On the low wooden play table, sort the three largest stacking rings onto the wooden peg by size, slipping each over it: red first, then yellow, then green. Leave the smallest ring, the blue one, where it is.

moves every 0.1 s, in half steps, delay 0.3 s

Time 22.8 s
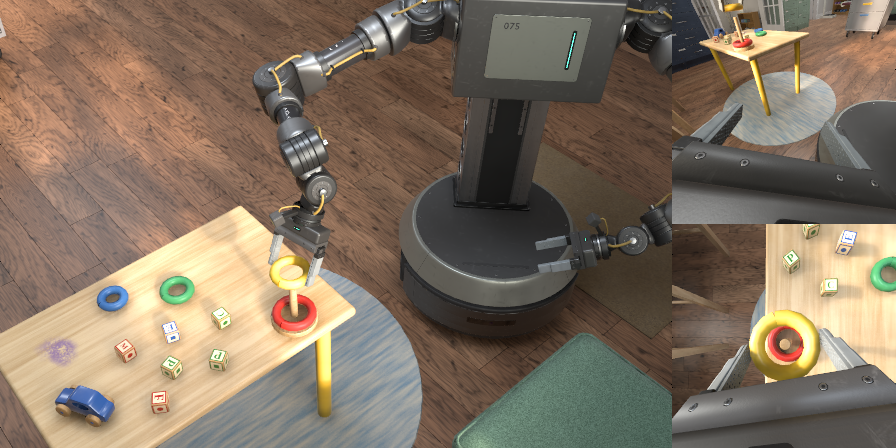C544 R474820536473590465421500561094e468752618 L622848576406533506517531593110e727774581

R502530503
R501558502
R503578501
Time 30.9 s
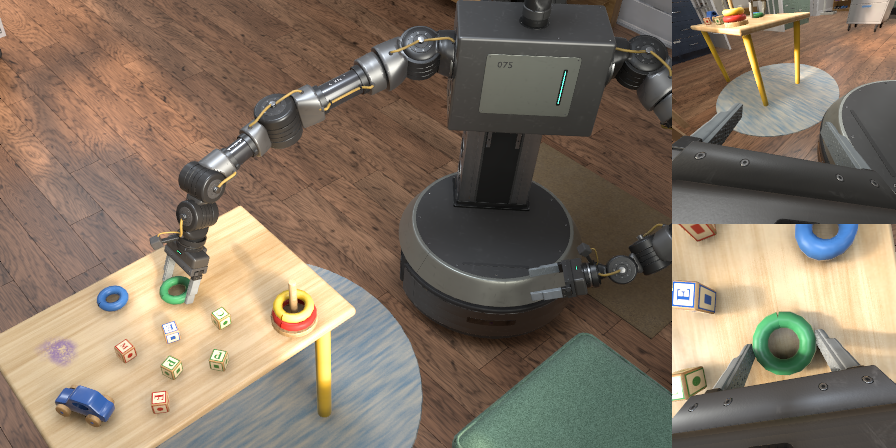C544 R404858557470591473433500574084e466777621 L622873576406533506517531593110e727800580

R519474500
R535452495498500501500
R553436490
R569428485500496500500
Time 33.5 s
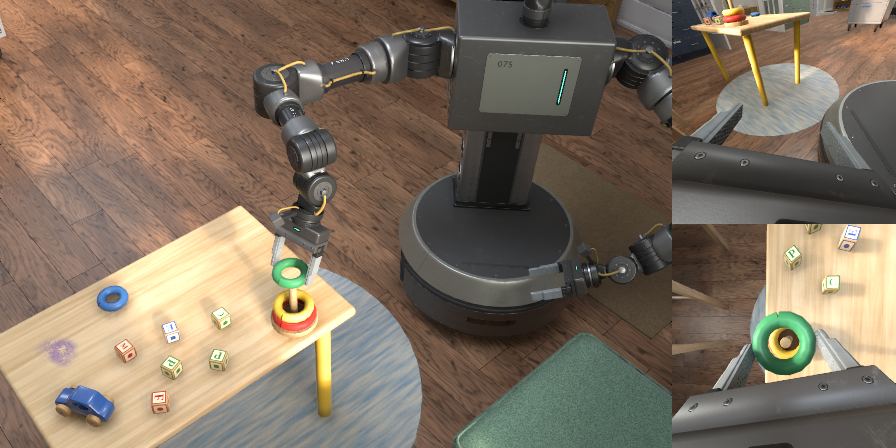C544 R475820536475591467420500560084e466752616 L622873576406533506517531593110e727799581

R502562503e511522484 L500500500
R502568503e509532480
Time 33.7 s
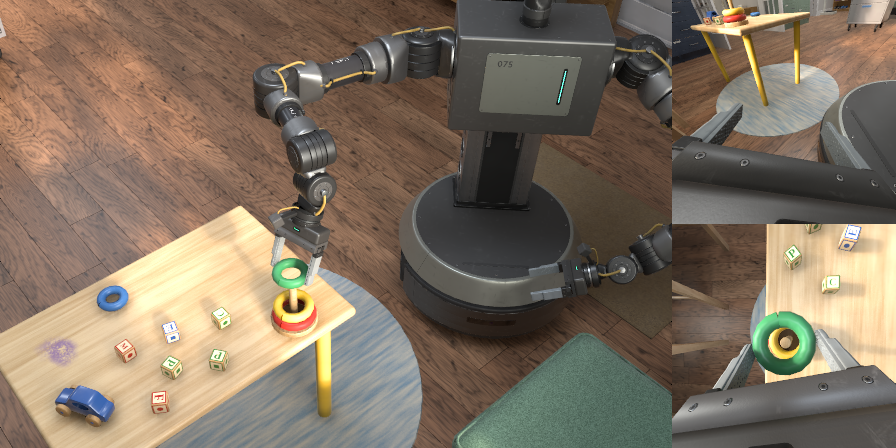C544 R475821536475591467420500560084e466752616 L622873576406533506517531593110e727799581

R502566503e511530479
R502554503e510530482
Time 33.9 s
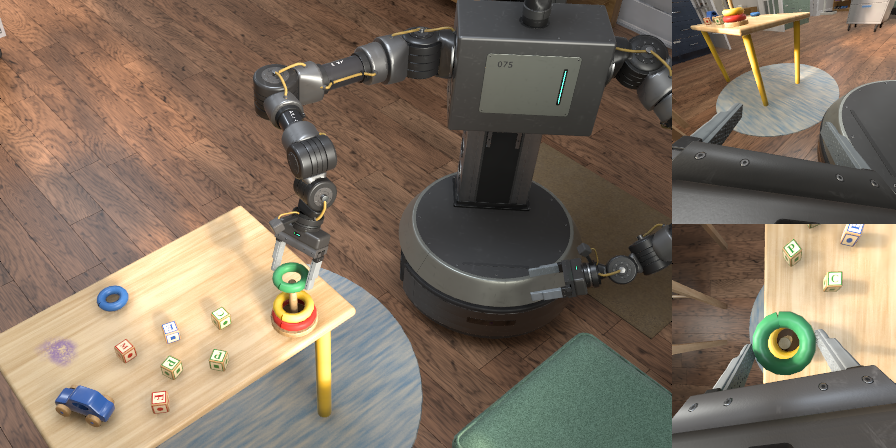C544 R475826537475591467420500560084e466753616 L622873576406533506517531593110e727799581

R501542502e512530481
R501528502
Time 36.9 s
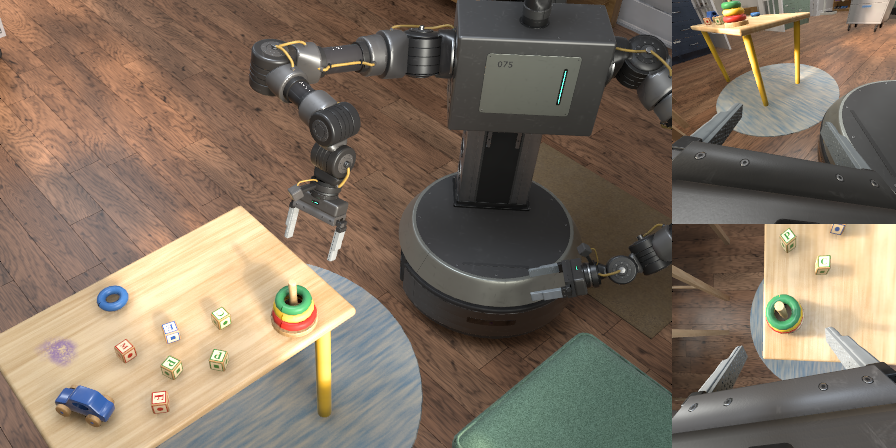C544 R485813550476591467420500559110e465740622 L621873576406533506517531593110e727800581

hold
hold
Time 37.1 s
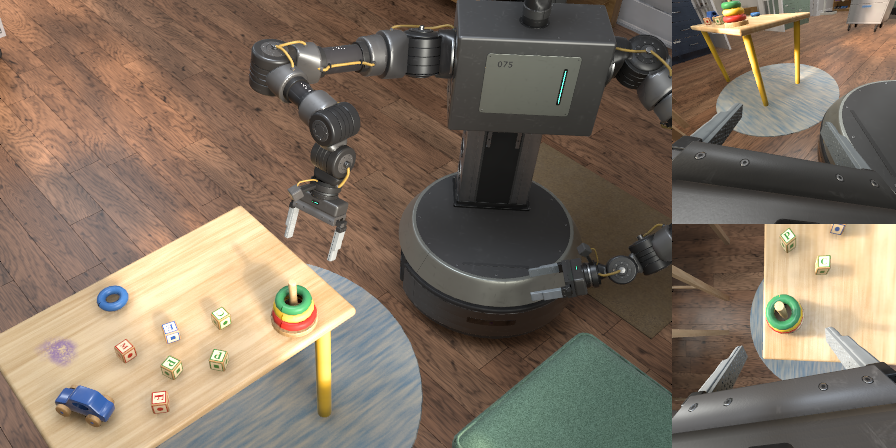C544 R485813550476591467420500559110e465740622 L621873576406533506517531593110e727800581

done
